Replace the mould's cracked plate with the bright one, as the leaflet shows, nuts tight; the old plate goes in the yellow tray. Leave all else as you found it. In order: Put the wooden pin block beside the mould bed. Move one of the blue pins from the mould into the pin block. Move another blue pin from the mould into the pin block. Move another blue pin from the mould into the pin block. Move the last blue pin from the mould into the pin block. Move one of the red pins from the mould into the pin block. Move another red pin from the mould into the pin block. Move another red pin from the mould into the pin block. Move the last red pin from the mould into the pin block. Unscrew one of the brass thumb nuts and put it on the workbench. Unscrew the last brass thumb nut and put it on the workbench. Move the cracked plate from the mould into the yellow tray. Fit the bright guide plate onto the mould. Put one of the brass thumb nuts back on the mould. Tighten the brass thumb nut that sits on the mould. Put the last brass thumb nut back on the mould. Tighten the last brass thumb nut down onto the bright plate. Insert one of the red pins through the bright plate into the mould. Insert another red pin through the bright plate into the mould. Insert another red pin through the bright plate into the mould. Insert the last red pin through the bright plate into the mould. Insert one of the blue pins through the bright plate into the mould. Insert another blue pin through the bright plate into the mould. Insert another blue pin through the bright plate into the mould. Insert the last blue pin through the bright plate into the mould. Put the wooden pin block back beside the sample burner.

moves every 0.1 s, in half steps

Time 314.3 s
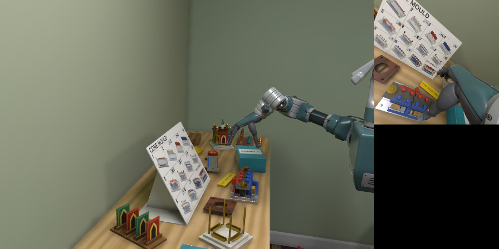C513 R564601588500600500405500532096t515488623i521606624m504606625r487607622l472604602e629572650

R500500497
R500496497
R502488496e501490502
R502476496e501478502
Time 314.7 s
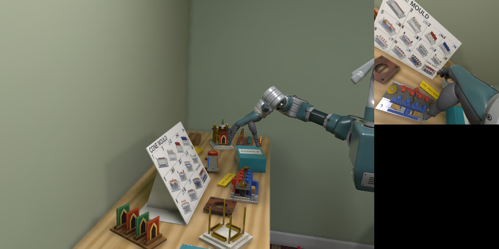C513 R564599588500600500405500532096t515488623i521606624m504606625r487607622l472604602e629572650

R503464498e501466502
R502456499e501460502
R500446497e500454500
R500448497e500454500
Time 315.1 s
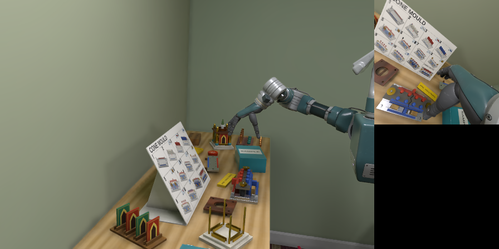C513 R564590588500600500405500532096t515488623i521606624m504606625r487607622l472604602e629563650

R502450496e500454500
R503454498e501456502
R502454499e501456502
R500452497e501456502
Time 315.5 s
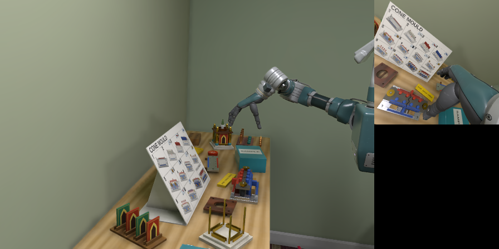C513 R564580588500600500405500532096t515488623i521606624m504606625r487607622l472604602e630553650

R500456497e500458500
R502456496e500458500
R502456496e501458502
R502458496e501460502
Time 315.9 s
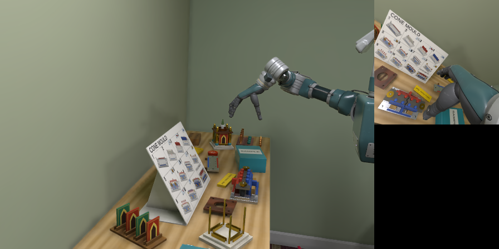C513 R564571588500600500405500532096t515488623i521606624m504606625r487607622l472604602e629544650

R500462497e501464502
R502464499e501466502
R502462499e501466502
R502464496e501466502
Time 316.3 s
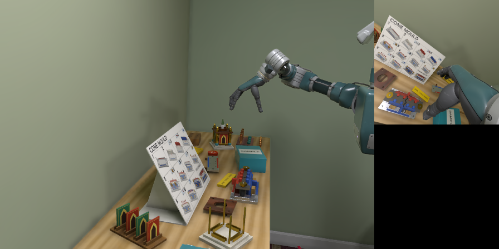C513 R564563588500600500405500532096t515488623i521606624m504606625r487607622l472604602e630536650

R502464496e500466500
R502464496e500466500
R502464496e498466501
R500464497e500464503
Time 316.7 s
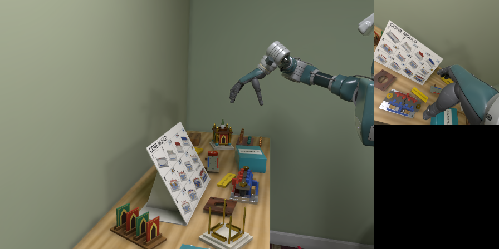C513 R564556588500600500405500532096t515488623i521606624m504606625r487607622l472604602e629529650

R500466497e501462504
R503476498e502470503
R503488498e501488502
hold
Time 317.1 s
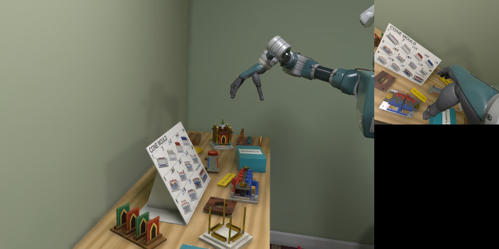C513 R564552588500600500405500532096t515488623i521606624m504606625r487607622l472604602e630523650

hold
hold
R488498501500502500500
R472498509500506500500
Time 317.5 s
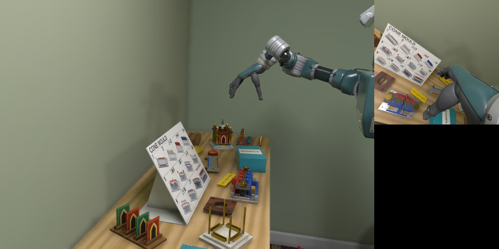C513 R563552589500600500406500533096t515488623i521606624m504606625r487607622l472604602e629523650

R446502519500510500500
R429502526501514502500
R414502533501516502500
R410502536501516502500
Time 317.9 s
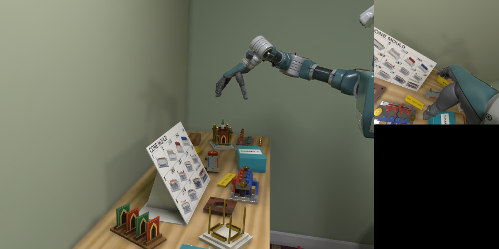C513 R547552595500600500409500542096t515488623i521606624m504606625r487607622l472604602e625523646

R407504536501518502500
R407502536501518502500
R405502537501518502500
R408502538501518502500
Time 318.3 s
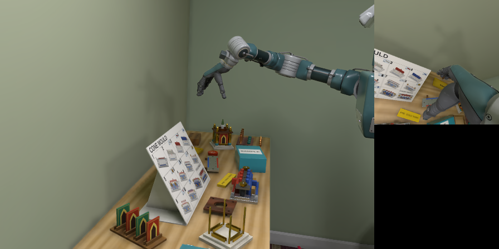C513 R527553603501600500416501554096t515488623i521606624m504606625r487607622l472604602e618523636

R413502534501518502500
R422500530501516502500
R443500521502512503500
R464498512
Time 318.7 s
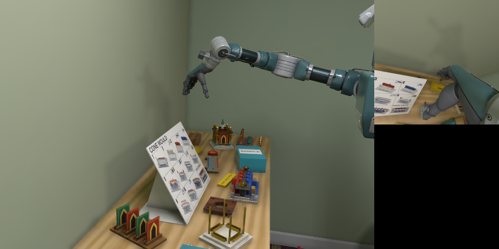C513 R512554609501600500421500562096t515488623i521606624m504606625r487607622l472604602e610522623

R485498507500502503500
hold
hold
hold
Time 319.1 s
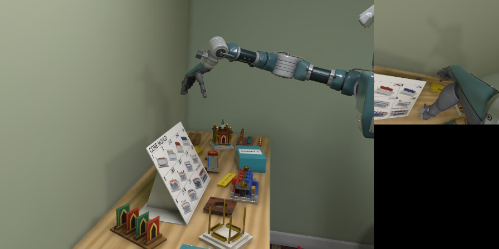C513 R511554610500600500422500562096t515488623i521606624m504606625r487607622l472604602e609523620

hold
hold
R502498493
R504498492
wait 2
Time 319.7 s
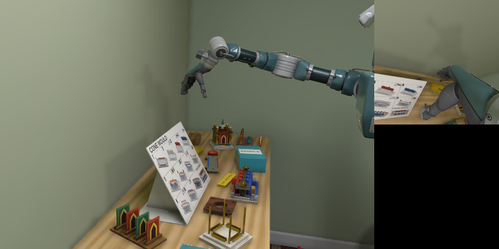C513 R511554609500600500422500562096t515488623i521606624m504606625r487607622l472604602e609523620

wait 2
R502498496i498500500m500487500r500495501
Ri496500500m500461491r500472499l501485506
Ri495500500m501444468r501440477l505454502
Rm502455454r502443452l507438477
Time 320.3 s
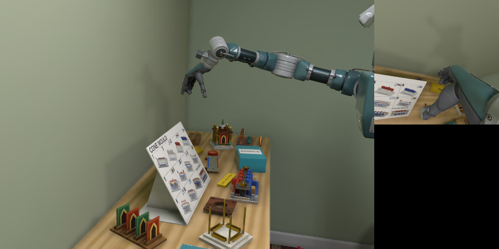C513 R511554609500600500422500562082t515488623i517606624m504565614r485571618l473583609e609522620

Ri498500500m502479461r505469448l506455454
Rr502494470l504484459
Rr500499493l500499480
Rr500500498l501500497
